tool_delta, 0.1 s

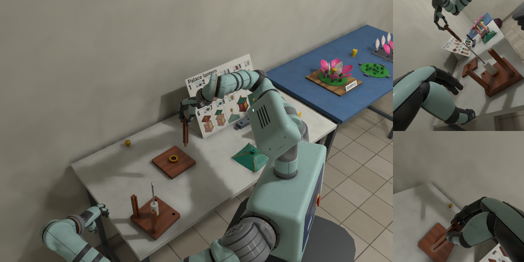R -24 843 1028, -15 97 -19, -75 1 66, 12, tips 13 28 105, 19 52 105, 4 52 104. L -293 989 677, 14 94 31, -38 34 -86, 40, tips 13 -13 104, 18 -65 105, 4 -66 105. Base. Camera 1167, 1 66 75, 100 -2 0

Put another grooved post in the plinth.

R562497515500501497488t500508498i500496499m500496499 L500500500500500500499t500500500i500500499m500500500 B500500500
